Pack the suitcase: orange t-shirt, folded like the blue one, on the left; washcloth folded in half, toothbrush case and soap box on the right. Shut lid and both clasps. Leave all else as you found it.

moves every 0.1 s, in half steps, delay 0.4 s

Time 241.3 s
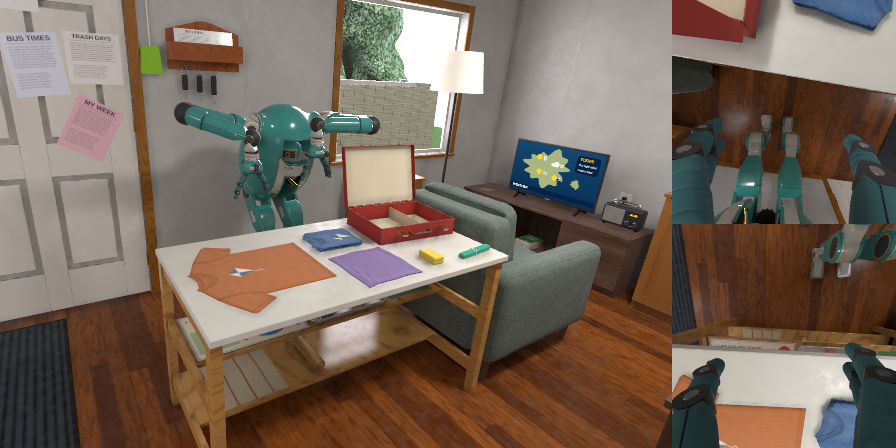C521 R424635685500600499577501564126t500425646i512574647m488574647e353558700 L488624734500600500423500436126t500575645i512426647m488426647e551567775

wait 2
B500498500
B500496500
B501494500
B501493500
B501491500
B501489500
B501487500
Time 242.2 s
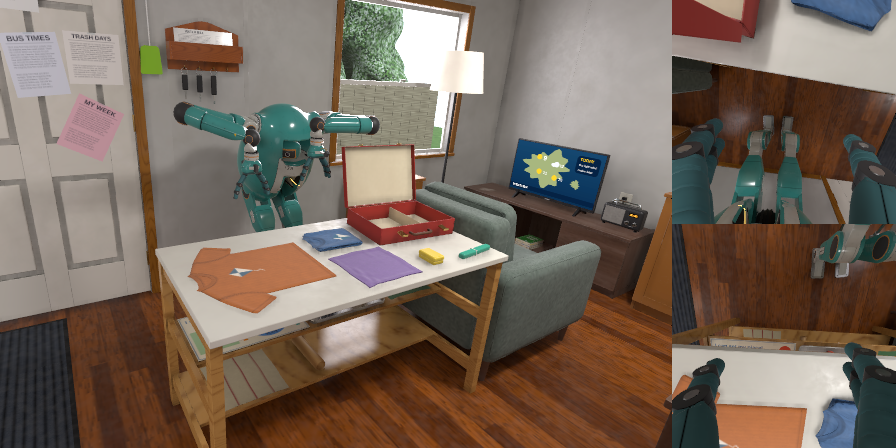C521 R423635685500600499577501564126t500425646i512574647m488574647e352558700 L487624733500600500423500436126t500575645i512426647m488426647e550567774

B501485499
B501484499
B501482500
B501481500
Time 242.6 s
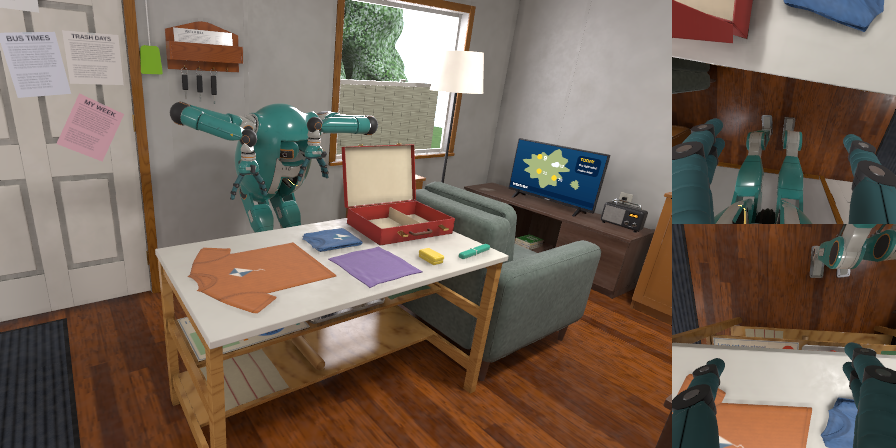C521 R420635681500600499577501564126t500425646i512574647m488574647e349558697 L484624730500600500423500436126t500575645i512426647m488426647e547567771

B502479500
B502477500
B502476500
B502475499
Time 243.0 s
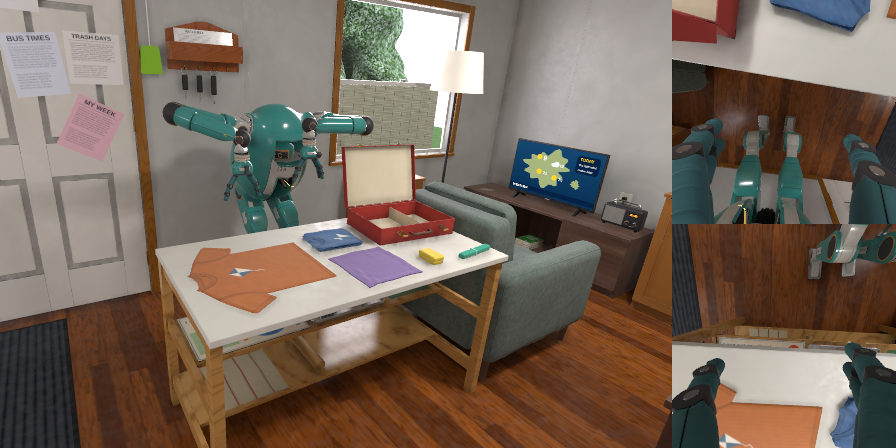C521 R414635676500600499577501564126t500425646i512574647m488574647e344558692 L478624725500600500423500437126t500575645i512426647m488426647e542567766

B502473499
B502471499
B502470500
B502470500
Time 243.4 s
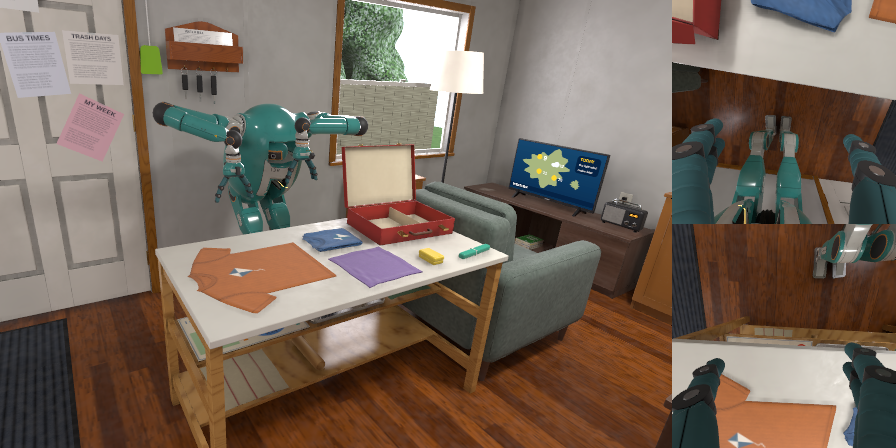C521 R407635669500600499577501564126t500425646i512574647m488574647e337558685 L471624717500600500423500437126t500575645i512426647m488426647e535567759

B502468500
B503467499
B503466499
B503465499
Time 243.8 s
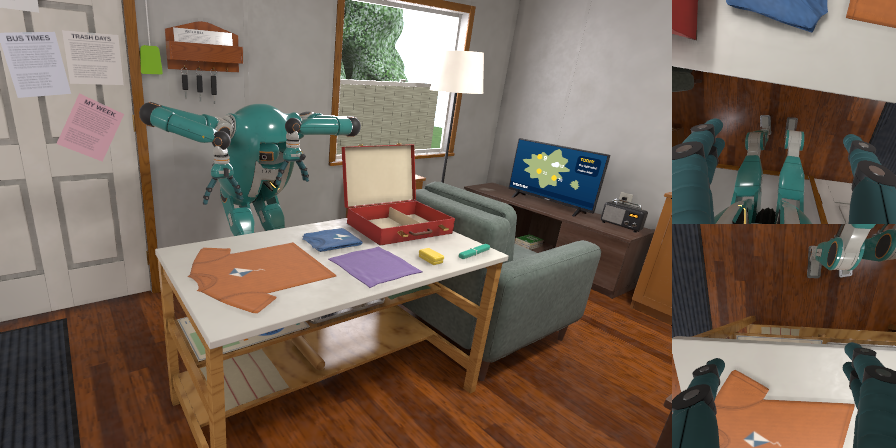C521 R397635660500600499577501564126t500425646i512574647m488574647e327558677 L461624708500600500423500437126t500575645i512426647m488426647e526567750

B503464500
B503463500
B502463499
B502462499
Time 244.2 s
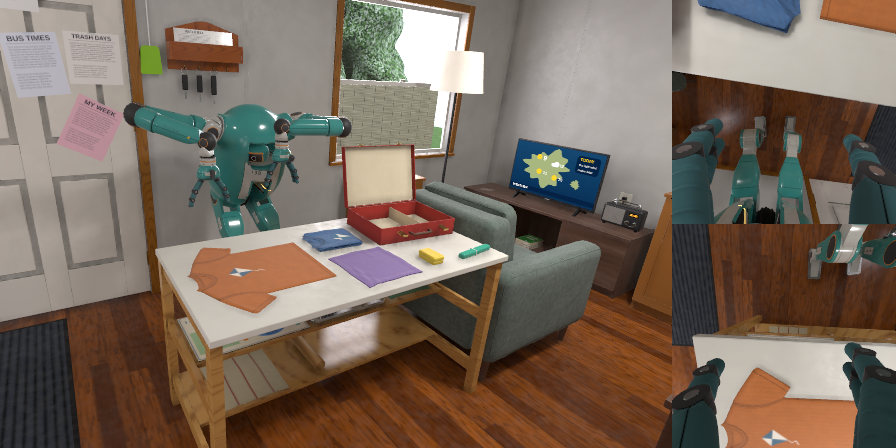C521 R386635650500600499577501564126t500425646i512574647m488574647e317558667 L451624698500600500422500437126t500575645i512426647m488426647e515567740

B503462499
B503461500
B503460500
B503460499
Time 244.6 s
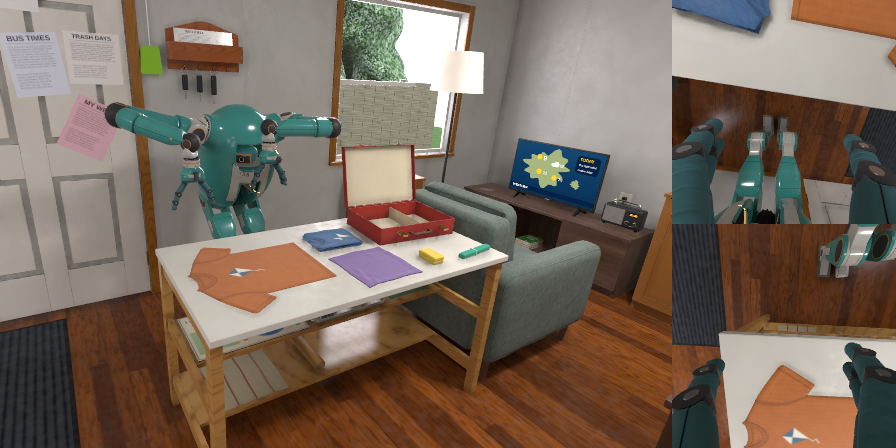C521 R374635639500600499577501564126t500425646i512574647m488574647e305558656 L439624687500600500422500437126t500575645i512426647m488426647e503567729

B503460499
B503460499
B503460499
B504460499
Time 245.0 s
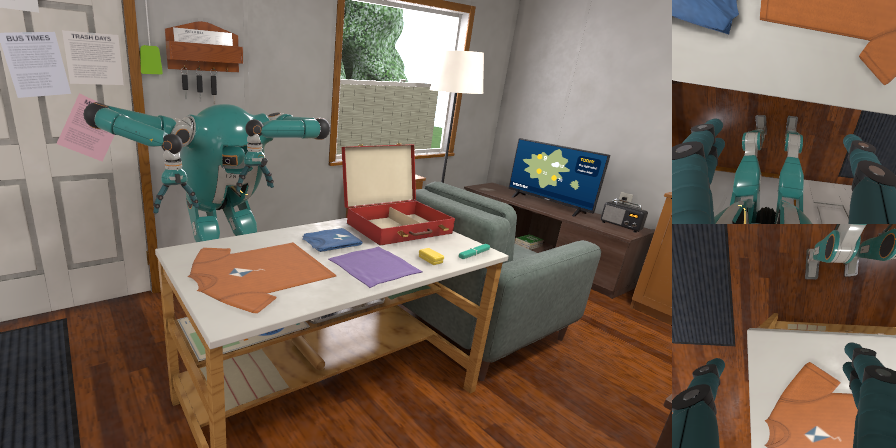C521 R361635627500600499577501564126t500425646i512574647m488574647e292558644 L426624674500600500422500437126t500575645i512426647m488426647e491567717

B504460500
B503460500
B503460499
B503461499
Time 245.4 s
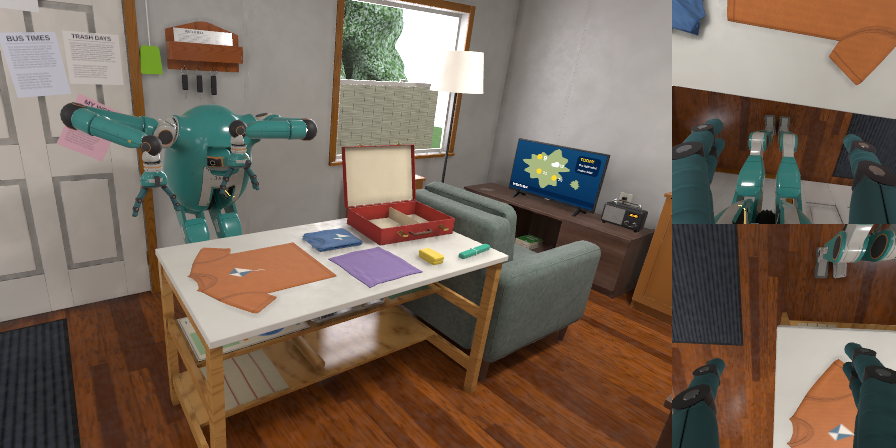C521 R348635614500600499577501563126t500425646i512574647m488574647e279558632 L413624662500600500422500437126t500575645i512426647m488426647e478567704

B503461500
B503462500
B503463499
B502463499
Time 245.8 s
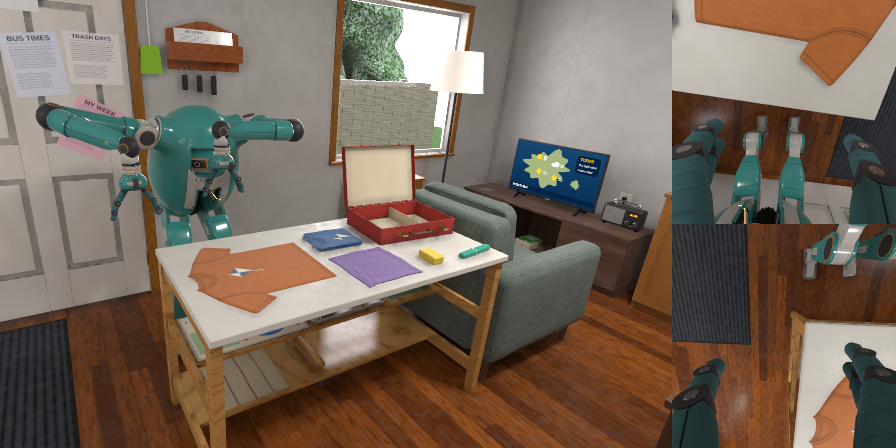C521 R335635602500600499577501563126t500425646i512574647m488574647e266558619 L400624650500600500422500438126t500575645i512426647m488426647e465567691

B502463499
B503464500
B503465500
B503467499
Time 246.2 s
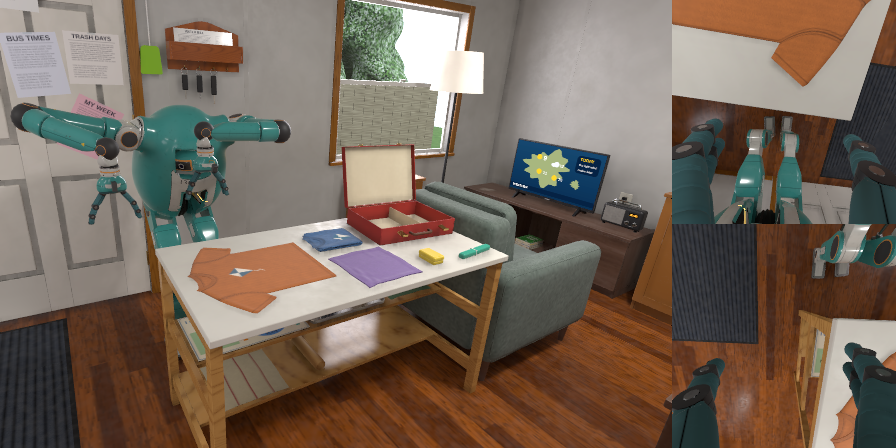C521 R322635590500600499578501563126t500425646i512574647m488574647e253558608 L387624638500600500422500438126t500575645i512426647m488426647e452567679

B503468499
B502469500
B502470500
B502470499
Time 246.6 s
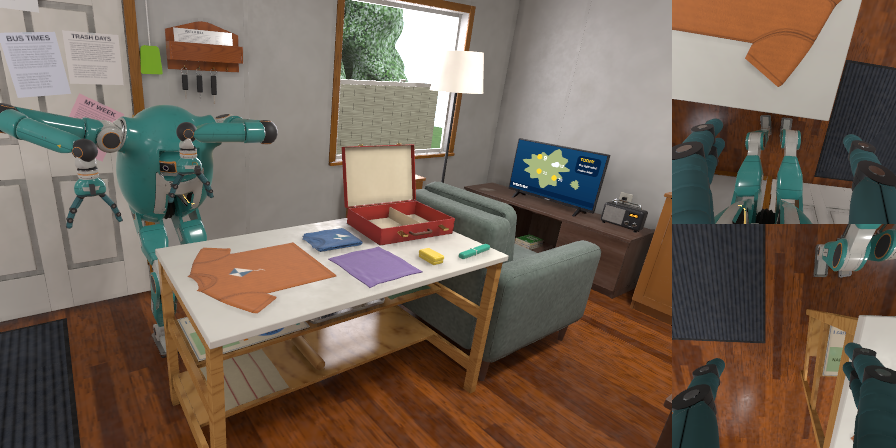C521 R311635580500600499578501563126t500425646i512574647m488574647e241558597 L376624627500600500422500438126t500575645i512426647m488426647e441567668

B502472499
B502474500
B502475500
B502476499
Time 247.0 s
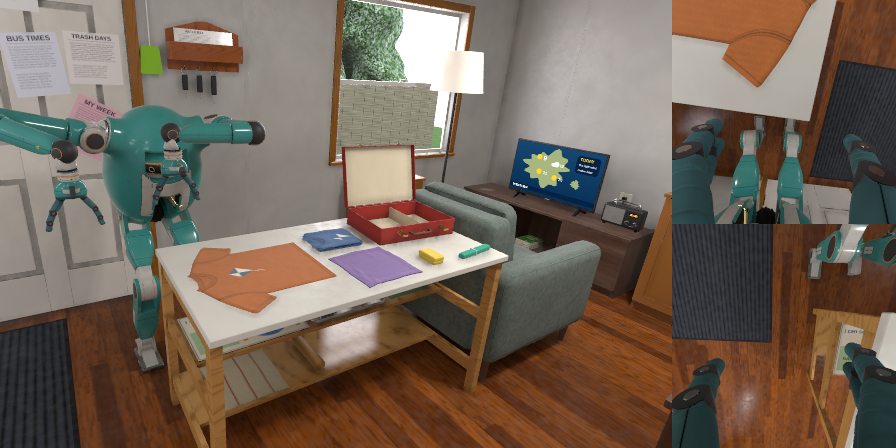C521 R300635570500600499578501563126t500425646i512574647m488574647e231558588 L366624618500600500422500438126t500575645i512426647m488426647e430567659

B502478499
B502480500
B501481500
B501483500
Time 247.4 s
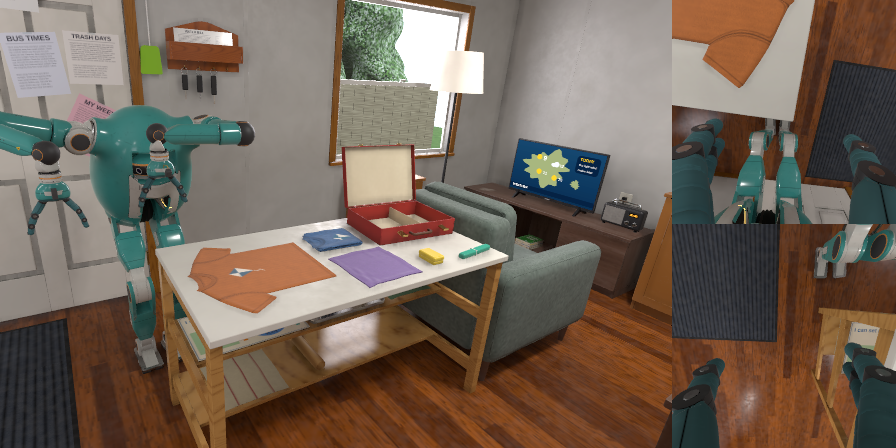C521 R292635563500600499578501563126t500425646i512574647m488574647e222558580 L357624610500600500422500438126t500575645i512426647m488426647e422567650

B501485500
B501486500
B501488500
B501490500
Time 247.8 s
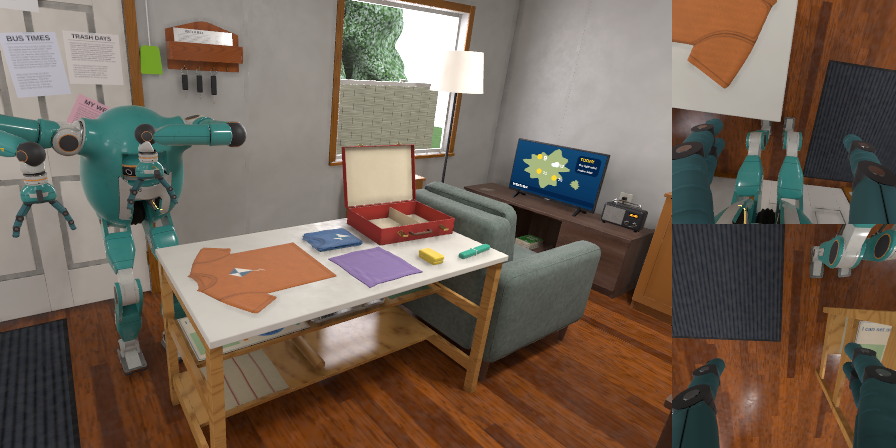C521 R285635556500600499578501563126t500425646i512574647m488574647e215558574 L350624604500600500421500438126t500575645i512426647m488426647e415567644

B501492499
B500493499
B500495500
B500497501
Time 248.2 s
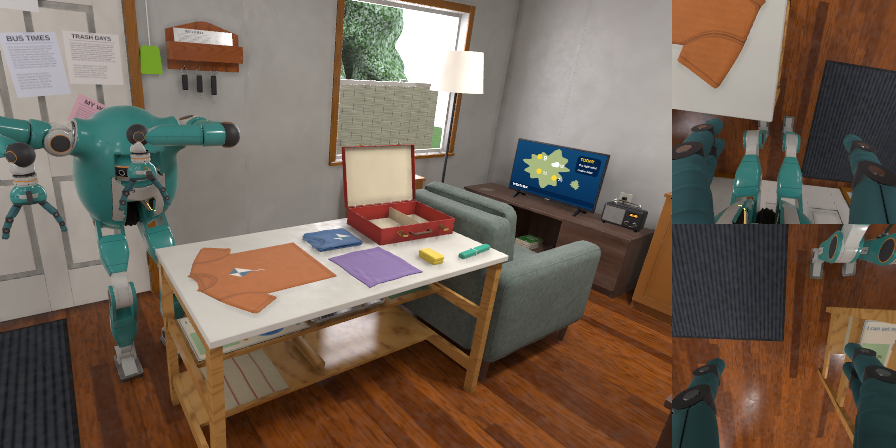C521 R281635552500600499578501563126t500425646i512574647m488574647e210558569 L346624599500600500421500438126t500575645i512426647m488426647e410567639

hold
hold
B500498501
B500496503
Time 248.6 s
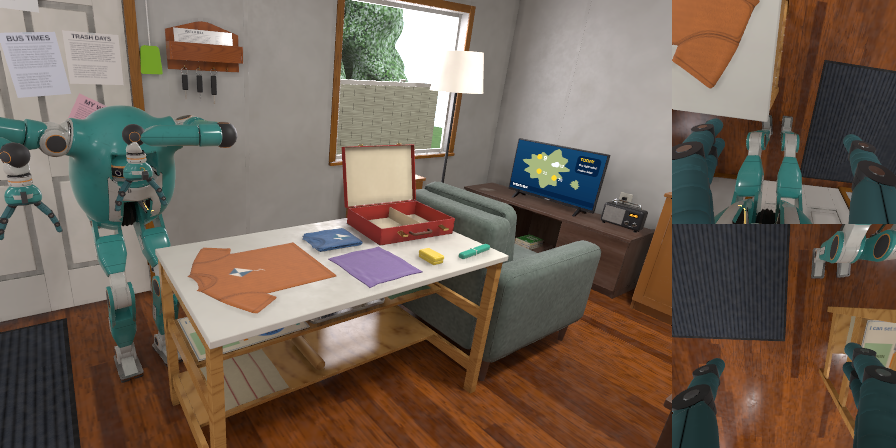C521 R279635551500600499578501563126t500425646i512574647m488574647e208558567 L344624598500600500421500438126t500575645i512426647m488426647e408567637

B500494505
B500493506
B500492507
B500490509
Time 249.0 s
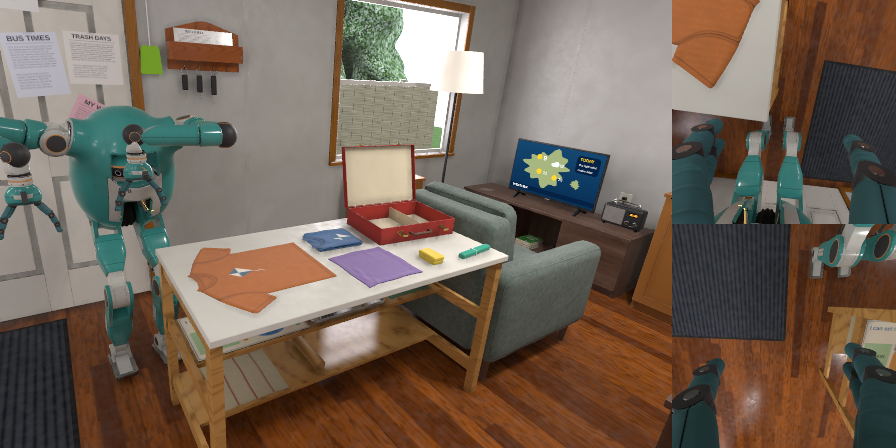C521 R279635551500600499578501563126t500425646i512574647m488574647e208558567 L344624598499600500422500438126t500575645i512426647m488426647e408567637

B501489510
B501488511
B500486512
B500484514
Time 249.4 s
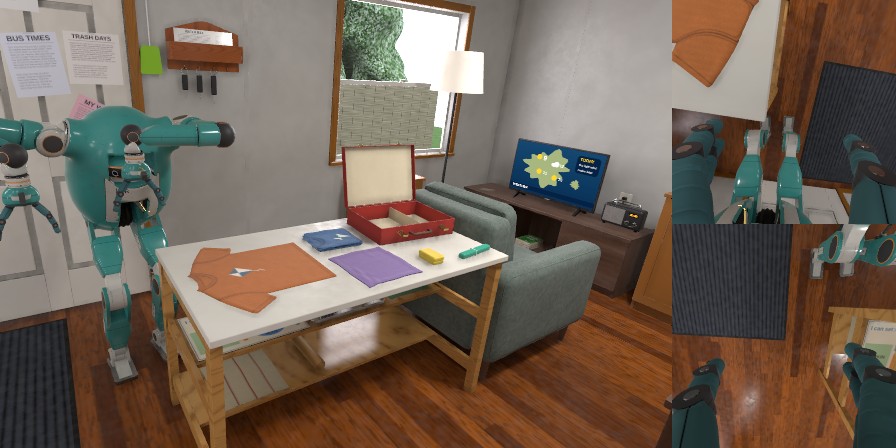C521 R279635548500600499576501564126t500425646i512574647m488574647e208558564 L343624597500600500423500436126t500575645i512426647m488426647e406567638

B500483515
B500482516
B500481517
B500479519
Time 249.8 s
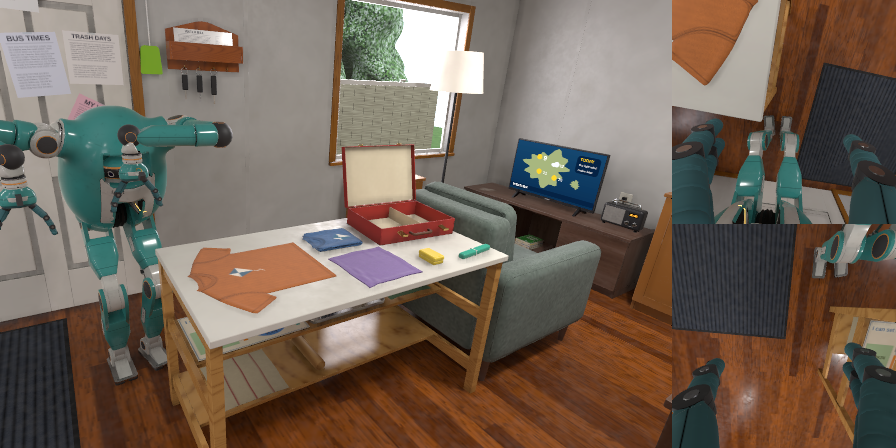C521 R279635544500600499574501567126t500425646i512574647m488574647e208558557 L342624594499600500425500434126t500575645i512426647m488426647e403567638

B501478520
B501477521
B501475521
B500474522
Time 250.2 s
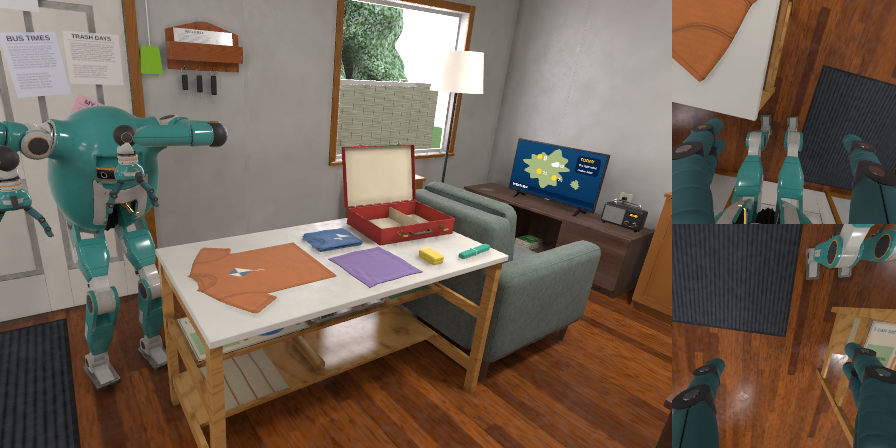C521 R280635538500600499571501571126t500425646i512574647m488574647e207558548 L339624592499600500429500430126t500575645i512426647m488426647e399567638

B500473524
B501472525
B501471526
B501470527
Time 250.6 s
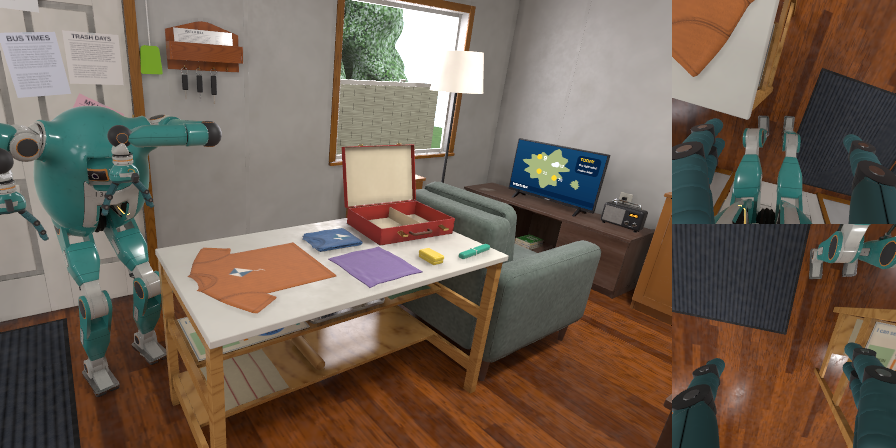C521 R281635530500600499566501575126t500425646i512574647m488574647e208558536 L337624588499600500433500425126t500575645i512426647m488426647e393567638

B501469528
B501468528
B500467529
B501466530
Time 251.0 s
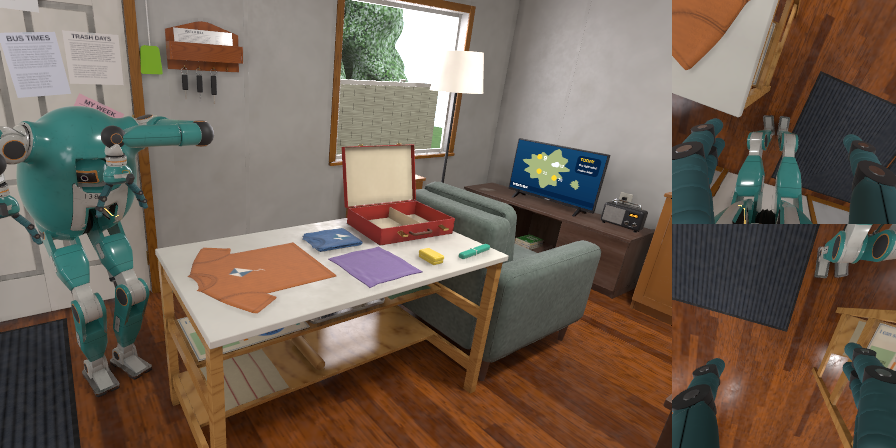C521 R283635520500600499559501581126t500425646i512574647m488574647e210558517 L334624582499600500440500420126t500575645i512426647m488426647e385567637

B501465531
B501465531
B501464532
B501463533
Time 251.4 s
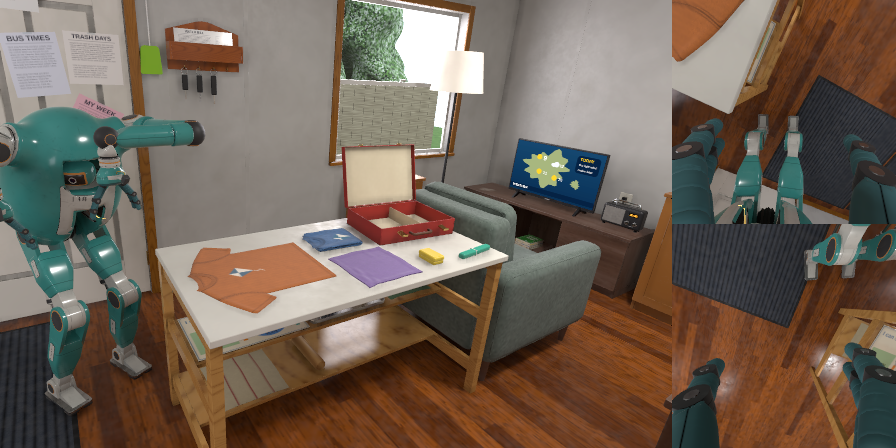C521 R286635510500600499551501586126t500425646i512574647m488574647e214558501 L331624577500600500448500415126t500575645i512426647m488426647e377567636

B501463534
B501462534
B501462534
B501461534
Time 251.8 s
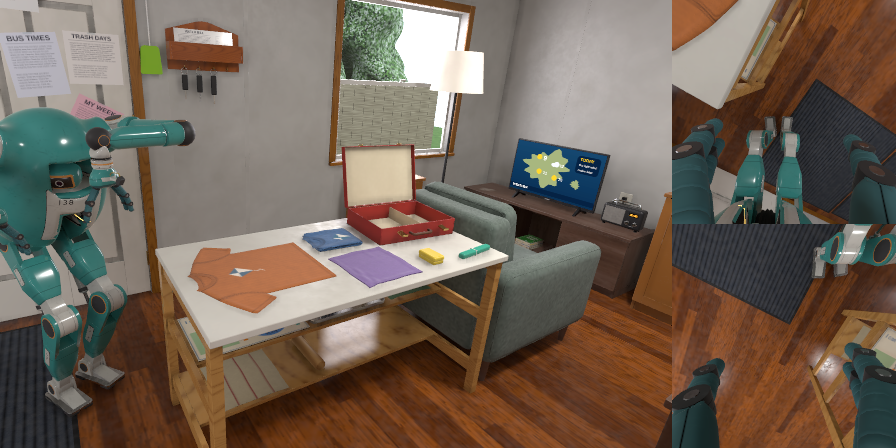C521 R290635500500600499544501590126t500425646i512574647m488574647e218558487 L329624571500600500455500411126t500575645i512426647m488426647e371567634

B502461535
B502460535
B501460536
B501460536
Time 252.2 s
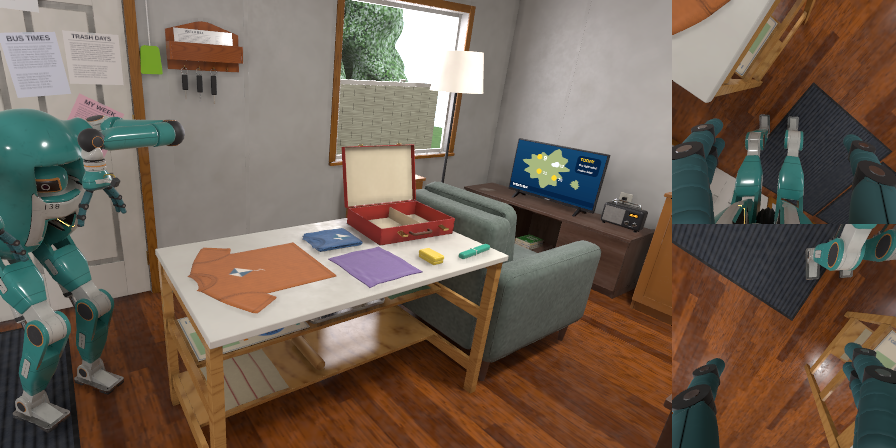C521 R296635490500600499534501594126t500425646i512574647m488574647e226558469 L327624564500600500465500406126t500575645i512426647m488426647e362567631

B501460536
B501459536
B501459536
B502459536
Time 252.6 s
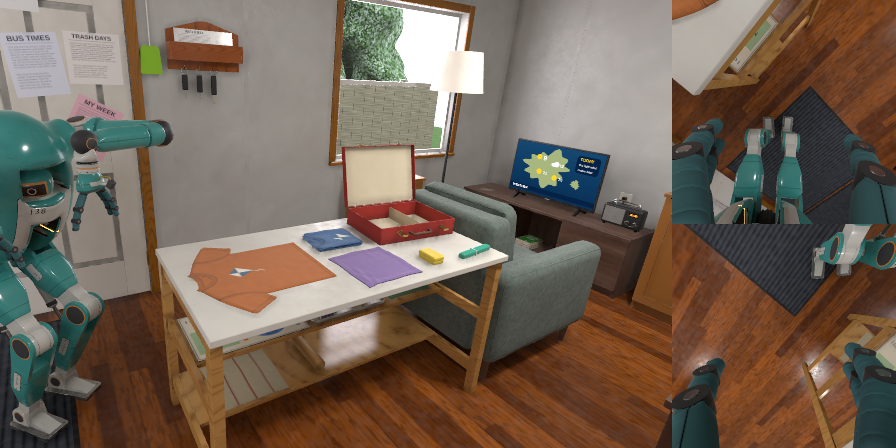C521 R303635479500600499524501597126t500425646i512574647m488574647e236558451 L326624556500600500475500403126t500575645i512426647m488426647e354567627

B502459536
B501460536
B501460536
B501460535
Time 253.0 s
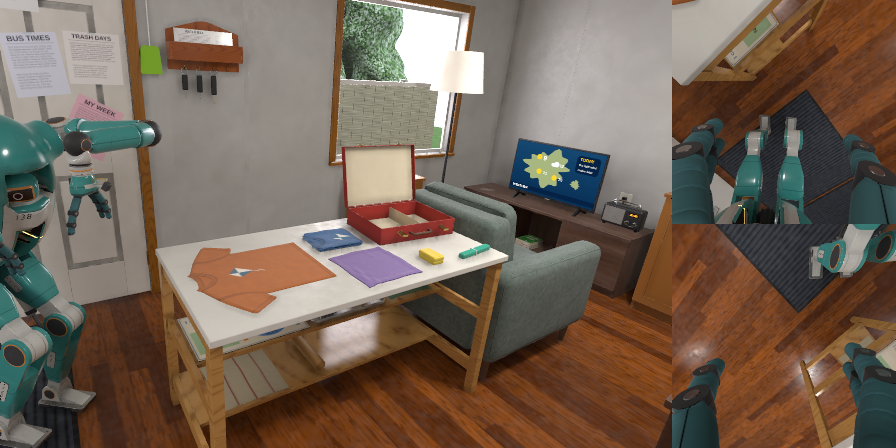C521 R311635469500600499513501599126t500425646i512574647m488574647e248558434 L326624548500600500486500401126t500575645i512426647m488426647e345567622

B501460535
B501461535
B502461535
B502461534
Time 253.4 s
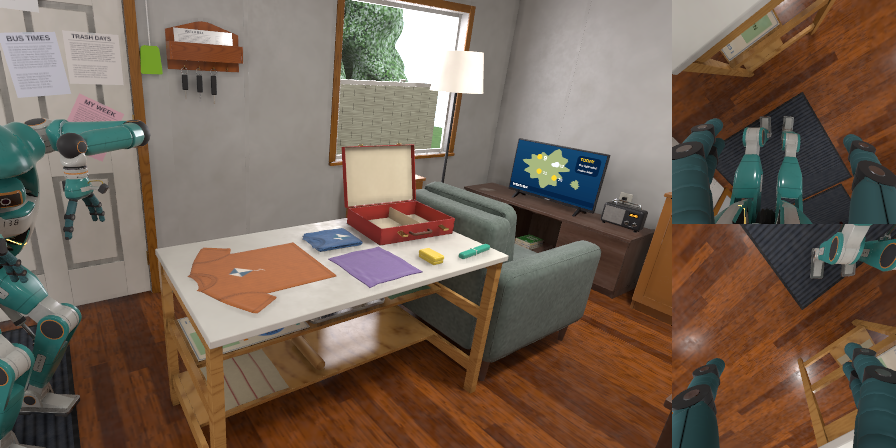C521 R321635460500600499501501600126t500425646i512574647m488574647e262558418 L327624540500600500497500400126t500575645i512426647m488426647e338567615

B501461534
B501462534
B501463533
B501464532
